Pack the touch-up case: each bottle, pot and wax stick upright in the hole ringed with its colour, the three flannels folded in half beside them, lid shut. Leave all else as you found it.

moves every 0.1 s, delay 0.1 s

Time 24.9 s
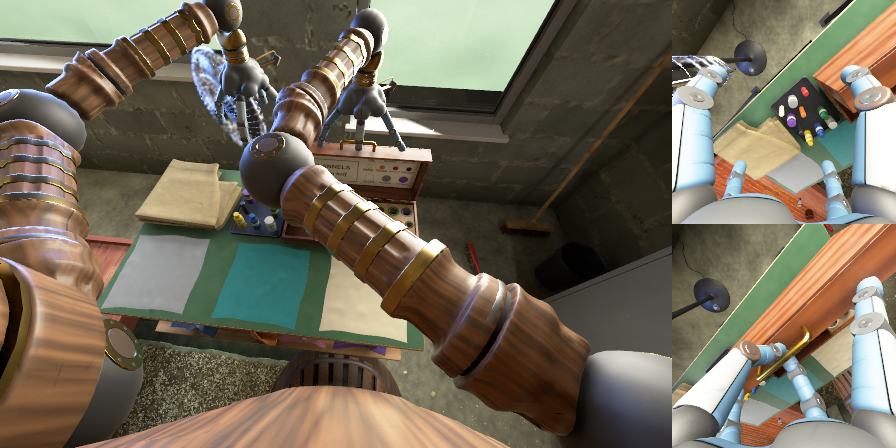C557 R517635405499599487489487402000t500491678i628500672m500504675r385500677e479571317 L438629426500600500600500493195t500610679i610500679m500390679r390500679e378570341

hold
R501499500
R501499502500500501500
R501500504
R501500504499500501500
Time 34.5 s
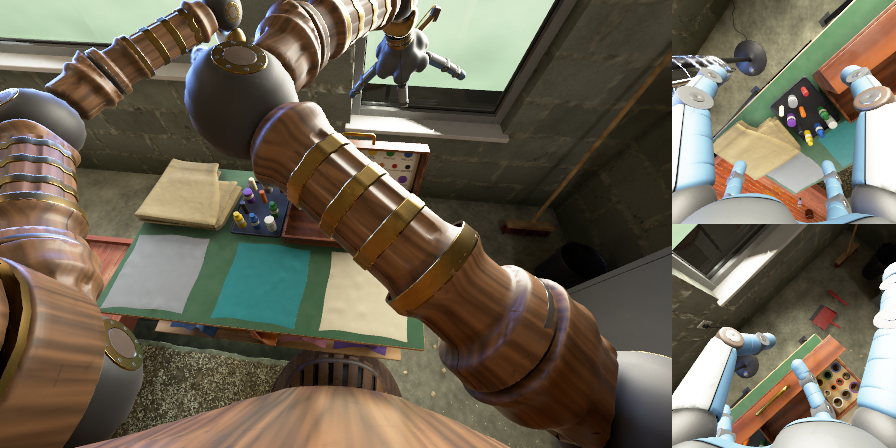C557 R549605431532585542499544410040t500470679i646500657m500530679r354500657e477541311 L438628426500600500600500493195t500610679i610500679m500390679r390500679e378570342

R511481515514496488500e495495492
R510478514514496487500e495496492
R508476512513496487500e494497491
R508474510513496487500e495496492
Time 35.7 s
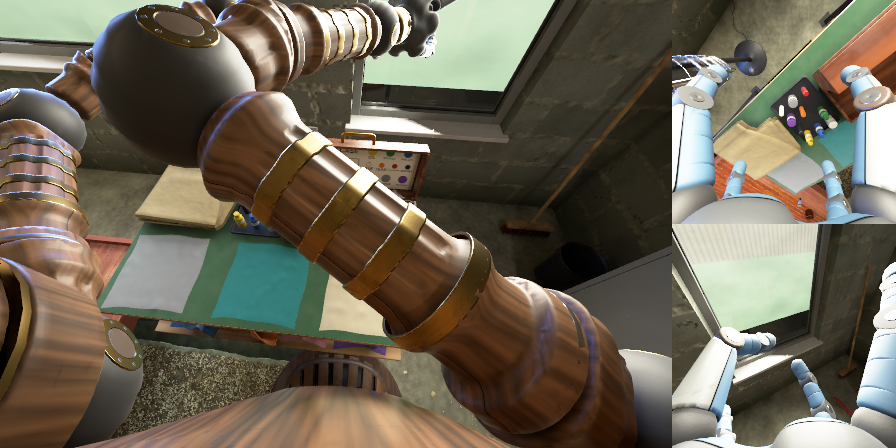C557 R557569445555521581547572450040t500470679i646500657m500530679r354500657e471530298 L438628426500600500600500493195t500610679i610500679m500390679r390500679e378570342

R532467489514508495500e502506507
R534470485514510495500e503504508
R534473481513510495500e503506508
R533476478511511496500
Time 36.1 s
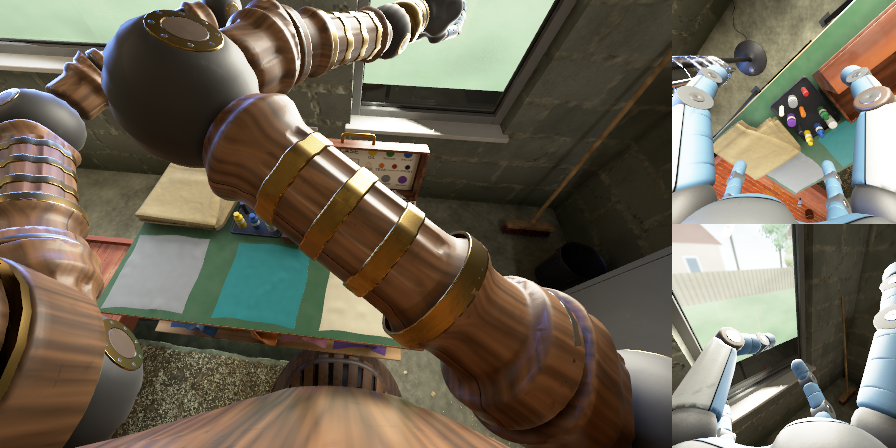C557 R570554440566499575548578460040t500470679i646500657m500530679r354500657e471532299 L438629426500600500600500493195t500610679i610500679m500390679r390500679e378570342

R531479477509511496500
R528482476508511497500
R526485476508511497500e504502507
R523488477507510498500e504503507
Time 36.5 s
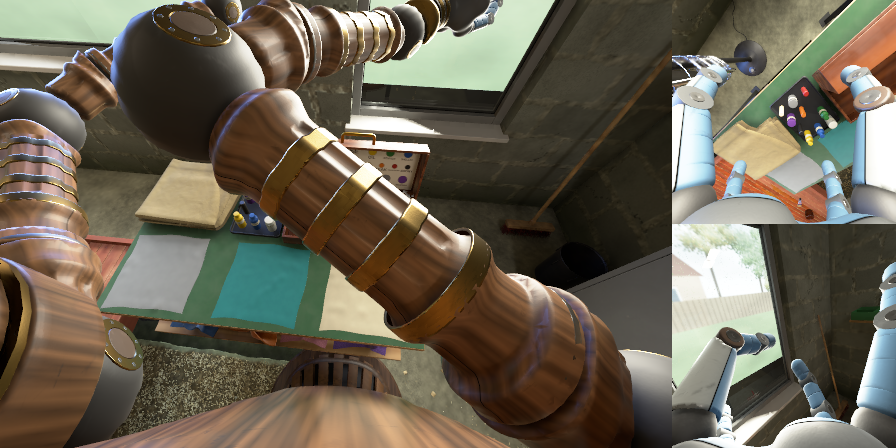C557 R583544430576486563545581463040t500470679i646500657m500530679r354500657e472531300 L438628426500600500600500493195t500610679i610500679m500390679r390500679e378570342

R520491479505509498500e504501506
R516492481504509498500e504500506
R513494484503507499500e503501505
R510496487502505500500
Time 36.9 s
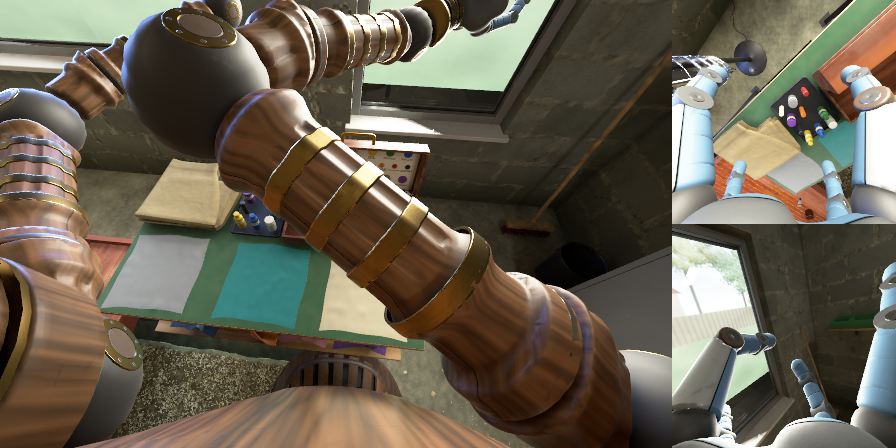C557 R592540421583480551543582463040t500470679i646500657m500530679r354500657e473532302 L438628426500600500600500493195t500610679i610500679m500390679r390500679e378570342

R508497490502504500500
R505498493
R503499496501501499500
R501499498
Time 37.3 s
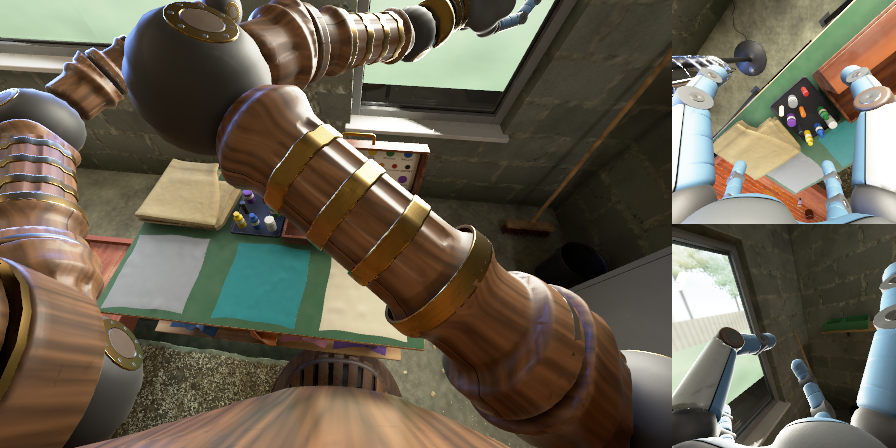C557 R594539417586478547541583463040t500470679i646500657m500530679r354500657e473531302 L438628426500600500600500493195t500610679i610500679m500390679r390500679e378570342

hold
hold
R501500499500499496500
R501501500499498491500
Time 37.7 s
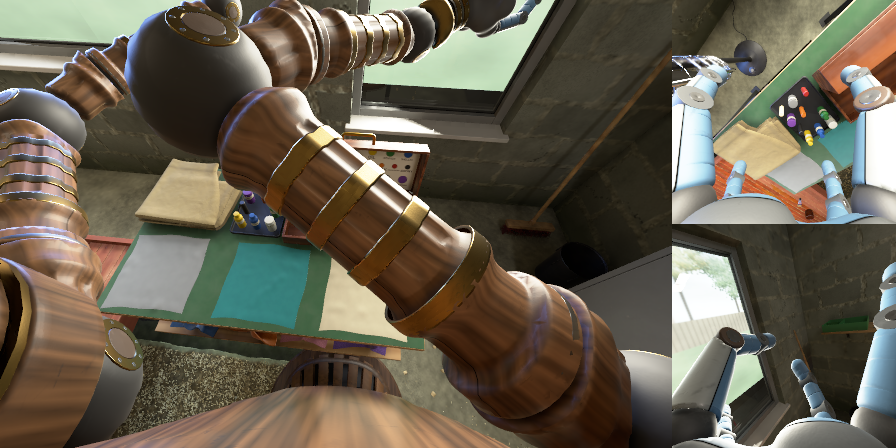C557 R594539417585477547543583463040t500470679i646500657m500530679r354500657e473532302 L438628426500600500600500493195t500610679i610500679m500390679r390500679e378570342

R501502500499497489500
R502501500500497488500
R502501500500497488500
R502502499500497488500
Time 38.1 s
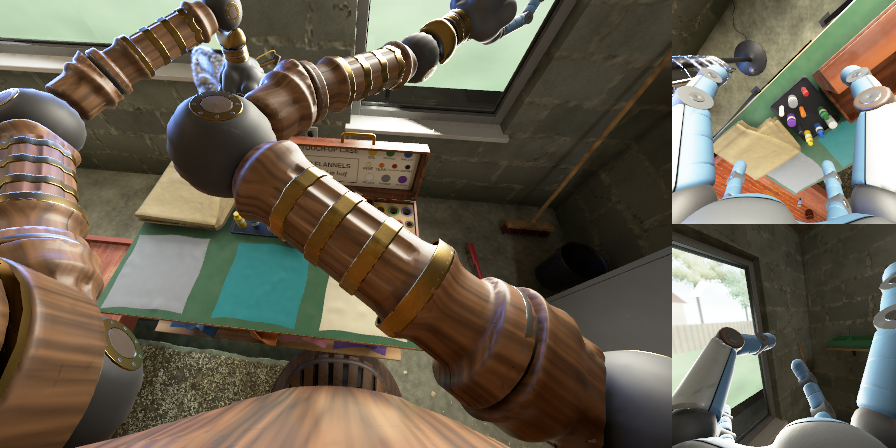C557 R594539418578464550557574464040t500470679i646500657m500530679r354500657e470549305 L438628426500600500600500493195t500610679i610500679m500390679r390500679e378570342

R502502499500496487500
R502502499500496486500
R502502499500497486500
R502503499499496486500
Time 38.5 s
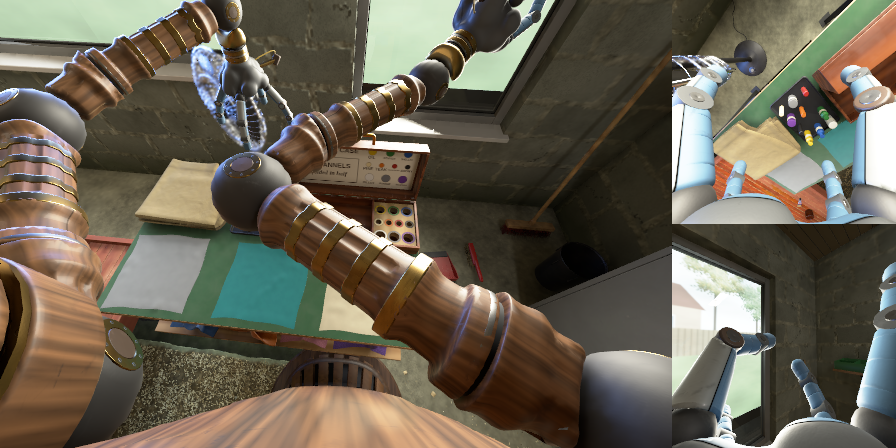C557 R594540419567449555573560467040t500470679i646500657m500530679r354500657e471572308 L438628426500600500600500493195t500610679i610500679m500390679r390500679e378570342

R502503499499496485500
R502504499500496485500
R502503499500496485500
R503503499500496485500
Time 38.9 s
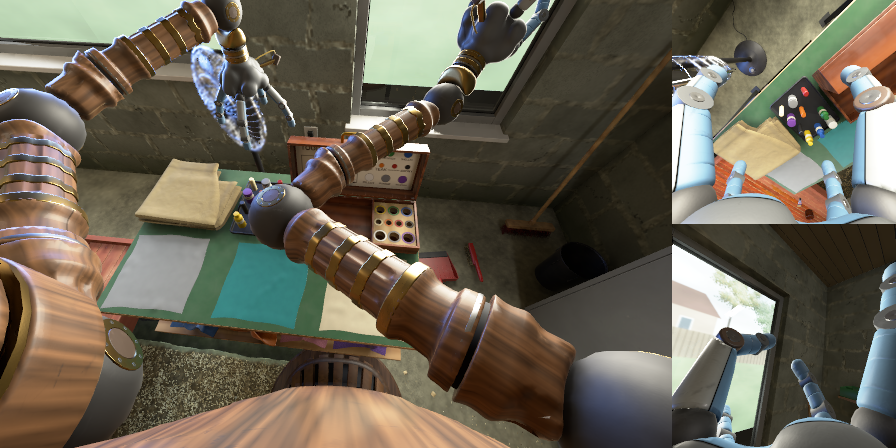C557 R594541419551437559586542471040t500470679i646500657m500530679r354500657e478592310 L438628426500600500600500493195t500610679i610500679m500390679r390500679e378570342

R503504499500496484500
R502505499499496484500
R502505499499495484500
R502504499500495484500
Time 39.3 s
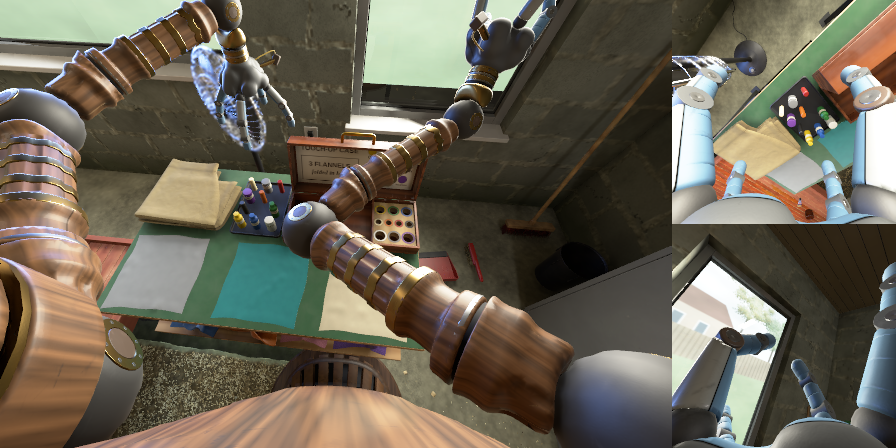C557 R594542420531428562595520476040t500470679i646500657m500530679r354500657e488608314 L438628426500600500600500493195t500610679i610500679m500390679r390500679e378570342

R503504499500496484500
R503505499499496483500
R502506499499495483500e536522511
R502506498500495483500
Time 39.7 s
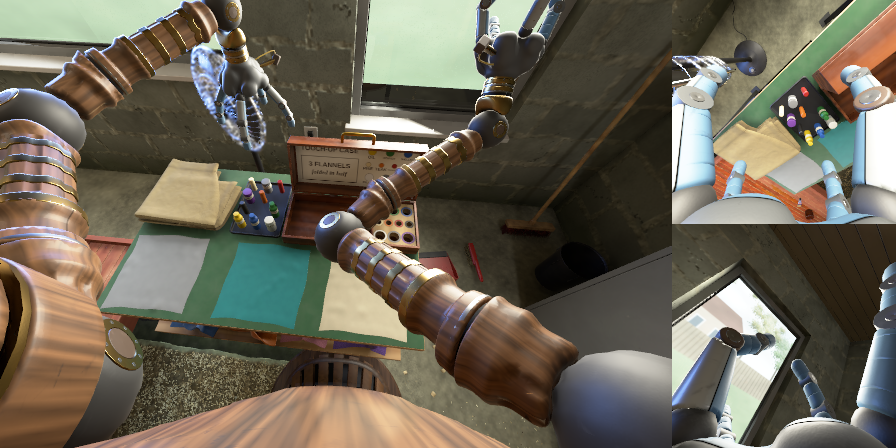C557 R594545420508424565598496483040t500470679i646500657m500530679r354500657e502621317 L438628426500600500600500493195t500610679i610500679m500390679r390500679e378570342

R502505498500495483500
R502505499499495483500
R502505499499495483500
R502505498500495482500
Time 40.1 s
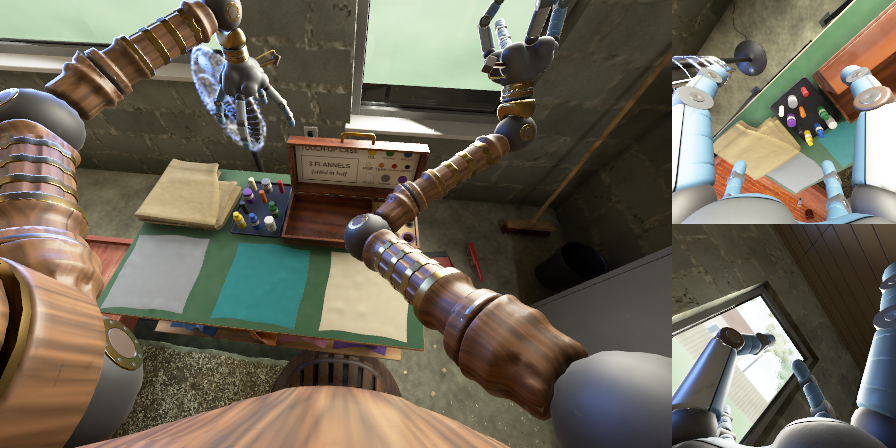C557 R594547420484426565595471490040t500470679i646500657m500530679r354500657e518629321 L438628426500600500600500493195t500610679i610500679m500390679r390500679e377570342

R502505498500495482500
R502505498499495483500
R501505498499496483500e535498512
R501505499499495483500
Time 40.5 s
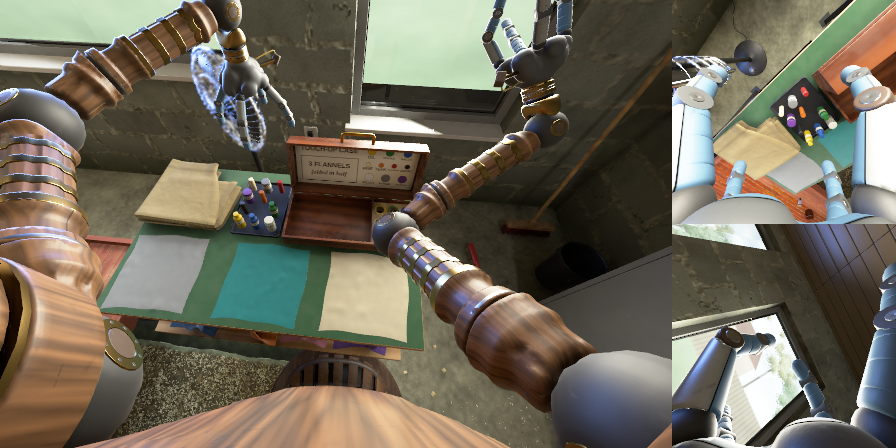C557 R594551420461434564585447497040t500470679i646500657m500530679r354500657e534633325 L438628426500600500600500493195t500610679i610500679m500390679r390500679e377570341

R501505498498494484500
R502506497496494484500
R504507495493494485500
R506507492492494486500
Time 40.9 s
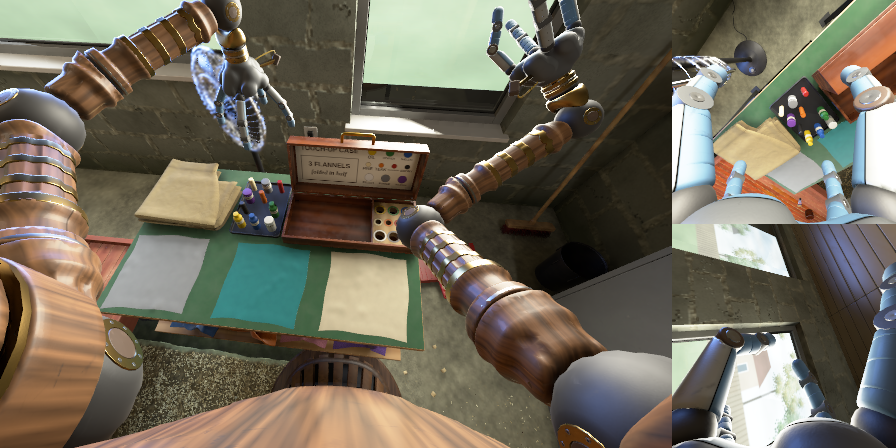C557 R594555419441449563569428506040t500470679i646500657m500530679r354500657e549632329 L438628426500600500600500493195t500610679i610500679m500390679r390500679e377570341

R509508488491493487500e539497503
R511510486491493487500e545501498
R513513483491493486500e549505493
R514514481492493487500e550505490
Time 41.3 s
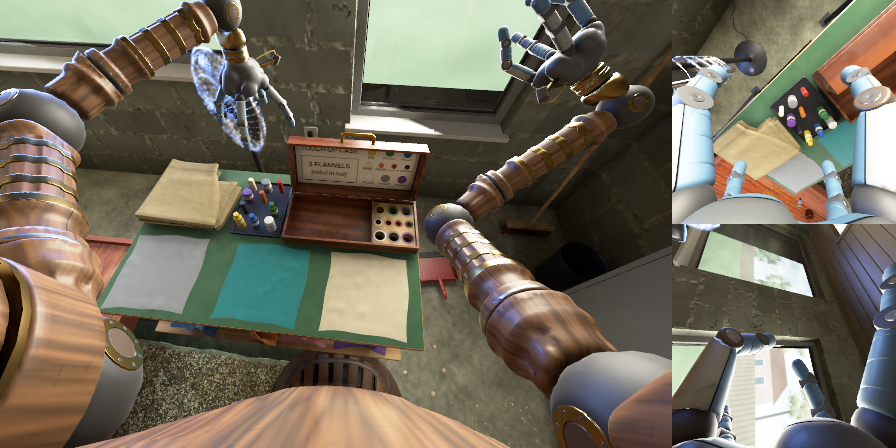C557 R598560415427471562552418523040t500470679i646500657m500530679r354500657e566631330 L438628426500600500600500493195t500610679i610500679m500390679r390500679e377570341

R516514480492493487500e550503488
R517514478492494487500e549501486
R517515476492494488500e547500484
R517515476492493488500e545498484
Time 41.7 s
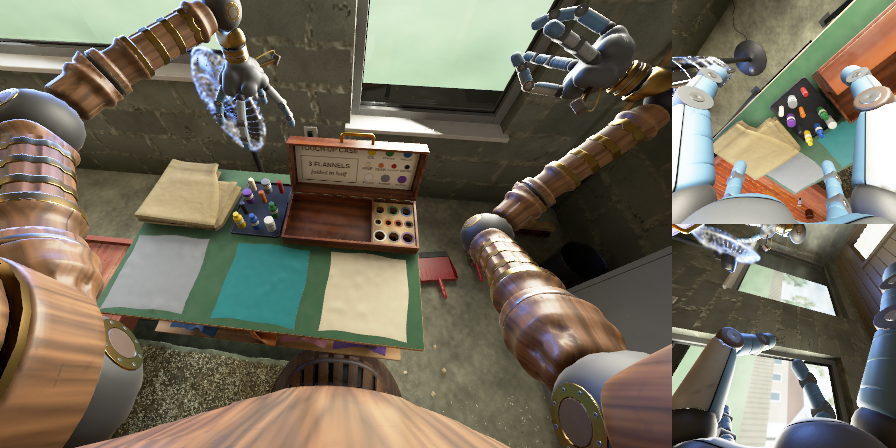C557 R605568405418494557533414538040t500470679i646500657m500530679r354500657e587633324 L438628426500600500600500493195t500610679i610500679m500390679r390500679e377570341

R517515477493494489500e541497484
R517514478494495489500e539497482
R516514477494495490500e543497476
R516514476494495490500e546497471
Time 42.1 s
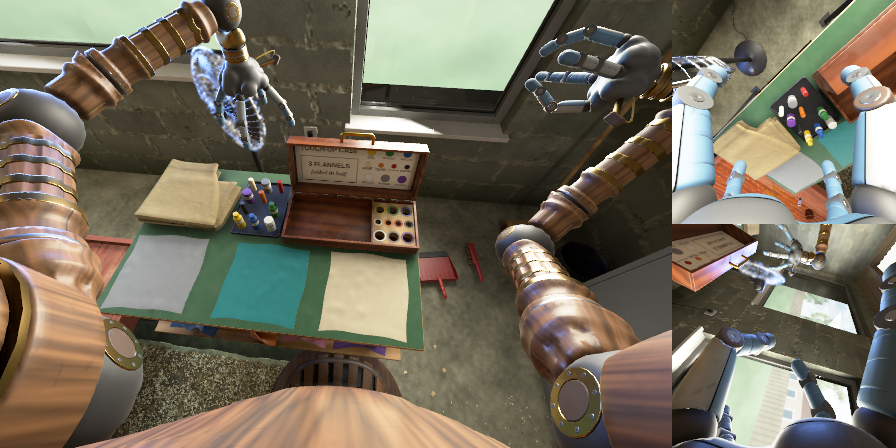C557 R612576396414514549514414550040t500470679i646500657m500530679r354500657e606633316 L438628426500600500600500493195t500610679i610500679m500390679r390500679e377570341

R517515476494495490500e547494468
R518515476493495490500e546491466
R519516475493495490500e545487465
R519516474494494490500e542485465
